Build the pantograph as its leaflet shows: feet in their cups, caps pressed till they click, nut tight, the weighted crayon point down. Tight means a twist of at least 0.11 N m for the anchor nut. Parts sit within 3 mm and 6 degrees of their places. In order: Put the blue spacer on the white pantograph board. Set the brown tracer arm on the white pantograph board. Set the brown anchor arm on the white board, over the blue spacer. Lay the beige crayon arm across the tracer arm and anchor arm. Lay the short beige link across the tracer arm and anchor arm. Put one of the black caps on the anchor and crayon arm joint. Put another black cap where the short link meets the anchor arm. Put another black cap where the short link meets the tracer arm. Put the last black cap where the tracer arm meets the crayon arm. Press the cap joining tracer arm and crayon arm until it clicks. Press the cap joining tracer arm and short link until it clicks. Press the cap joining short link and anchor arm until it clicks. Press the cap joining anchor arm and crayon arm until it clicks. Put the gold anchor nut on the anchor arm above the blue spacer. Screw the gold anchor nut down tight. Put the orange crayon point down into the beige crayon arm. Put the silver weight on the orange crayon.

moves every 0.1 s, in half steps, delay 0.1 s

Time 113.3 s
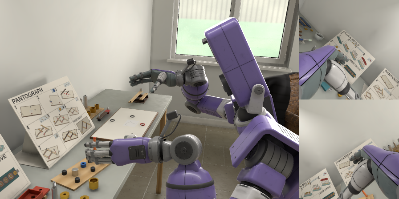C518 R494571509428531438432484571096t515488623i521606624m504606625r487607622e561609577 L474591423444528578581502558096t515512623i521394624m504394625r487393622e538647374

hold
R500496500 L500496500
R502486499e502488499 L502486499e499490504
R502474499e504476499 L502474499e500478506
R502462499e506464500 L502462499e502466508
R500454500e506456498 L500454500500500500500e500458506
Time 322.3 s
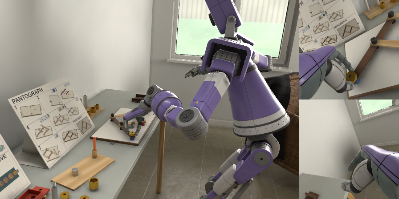C518 R566608722419558512515500599019t515523624i515571626m507544574r490540566e673574671 L484641553500600500600500498010t507472624i525437625m507456570r490459562e540599483

Lt501484498i499514496
Lt496497500i503502500
Lt495501500i504499500
Li503498500
L500502500t501505500i498495500
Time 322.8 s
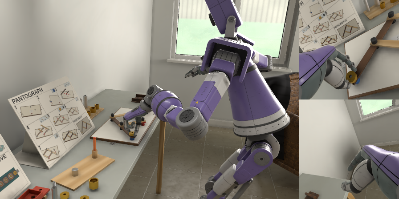C518 R566608722419558512515500599019t515523624i515571626m507544574r490540566e673574671 L484641553500600500600500498005t498469624i532440625m507456570r490459562e540599483

Lt509508500i491492500
Lt516509500i485492500
Lt517506500i486495500
Lt510500499i491501499
Lt504492498i497509498
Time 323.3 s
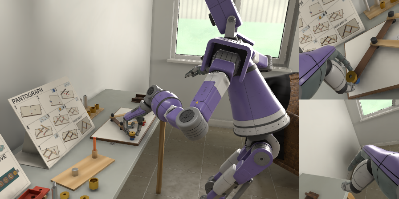C518 R566608722419558512515500599019t515523624i515571626m507544574r490540566e673574671 L484641553500600500600500498019t515478624i517431626m507456570r490459562e540599483

Lt501486498i501514498
Lt498487498i502513498
Li502512497
Lt497488497i503512496
Lt496487497i504513496
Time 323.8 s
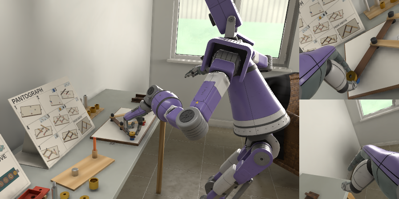C518 R566608722419558512515500599019t515523624i515571626m507544574r490540566e673574671 L484641553500600500600500498014t515474624i515435625m507456570r490459562e540599483

Lt496486497i505513496
Lt496485497i505514496
Lt497484498i504514496
Lt498484498i502515496
Lt500484498i500515496
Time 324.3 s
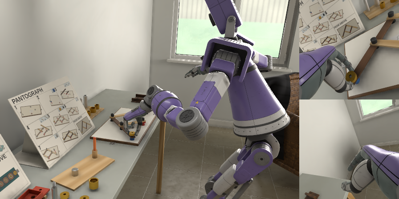C518 R566608722419558512515500599019t515523624i515571626m507544574r490540566e673574671 L484641553500600500600500498009t505471624i526438625m507456570r490459562e540599483

Lt496496500i503504500
Lt496500500i504501500
Lt496502500i504498500
Lt499504500i501496500
Lt506507500i494493500
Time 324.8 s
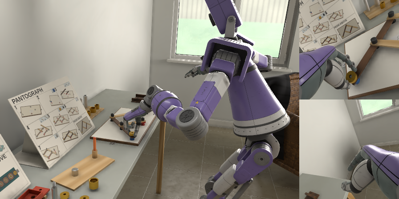C518 R566608722419558512515500599019t515523624i515571626m507544574r490540566e673574671 L484641553500600500600500498006t498469624i533440625m507456570r490459562e540599483

Lt514508500i487492500
Lt517507500i484494500
Lt513502500i489499500
Lt506495499i495506499
Lt502488498i500512498
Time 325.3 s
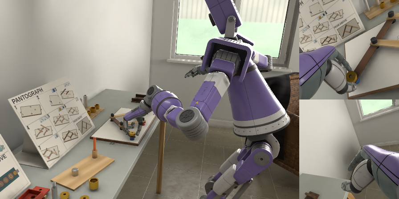C518 R566608722419558512515500599019t515523624i515571626m507544574r490540566e673574671 L484641553500600500600500498018t516477624i516432625m507456570r490459562e540599483

Lt501486497i502514497
Lt498488497
Lt497488497
Lt496487497i504513496
Lt496486497i505513496
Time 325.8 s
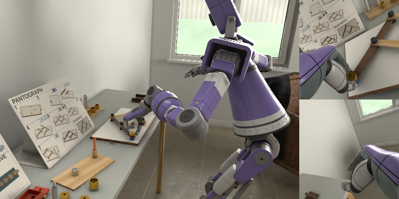C518 R566608722419558512515500599019t515523624i515571626m507544574r490540566e673574671 L484641553500600500600500498014t515474624i516435625m507456570r490459562e540599483

Lt495485497i505514496
Lt497484498i504514496
Lt498484498i502515496
Lt500484498i501515496
Lt502485498
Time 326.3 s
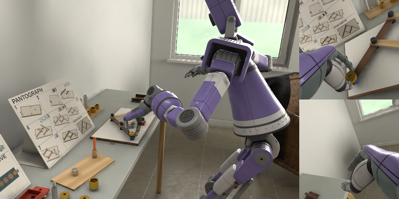C518 R566608722419558512515500599019t515523624i515571626m507544574r490540566e673574671 L484641553500600500600500498008t504470624i527439625m507456570r490459562e540599483

Lt496498500i503502500
Lt495501500i503498500
Lt496503500i502497500
Lt502506500i497494500
Lt511509500i490492500
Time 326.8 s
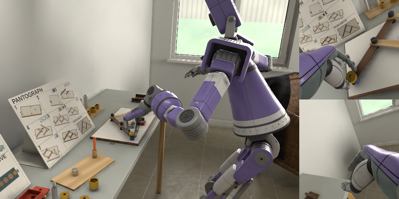C518 R566608722419558512515500599019t515523624i515571626m507544574r490540566e673574671 L484641553500600500600500498007t497470624i532439625m507456570r490459562e540599483

Lt517508500i484493500
Lt516504500i487497500
Lt509498499i493503499
Lt504491498i499510498
Lt501486498i501513498
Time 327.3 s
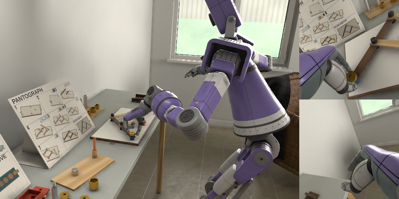C518 R566608722419558512515500599019t515523624i515571626m507544574r490540566e673574671 L484641553500600500600500498017t516476624i515433625m507456570r490459562e540599483

Lt498487498i502513498
Lt497488498i502512497
Lt496487497i503513496
Lt496487497i504513496
Lt496485497i505513496
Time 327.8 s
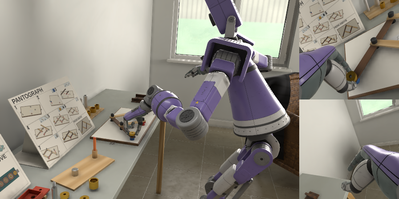C518 R566608722419558512515500599019t515523624i515571626m507544574r490540566e673574671 L484641553500600500600500498014t513474624i517435625m507456570r490459562e540599483

Lt496484497i505514496
Lt498484498i504514497
Lt499484498i502515496
Lt501484498i499515496
Lt497497500i503503500
